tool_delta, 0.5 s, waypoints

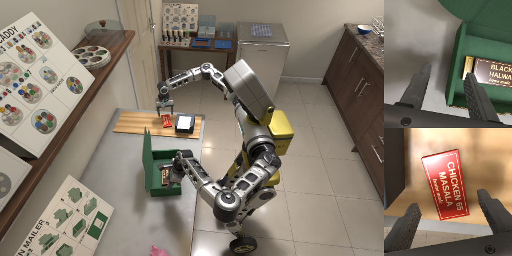R -178 1065 1202, 0 100 0, -97 0 -23, 75. L -114 1000 630, -39 92 -2, -5 0 100, 44. Base. Camera 1156, 0 71 71, 100 0 0

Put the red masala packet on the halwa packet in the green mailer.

R499501564500500500500 L500500500500500500500 B500500500
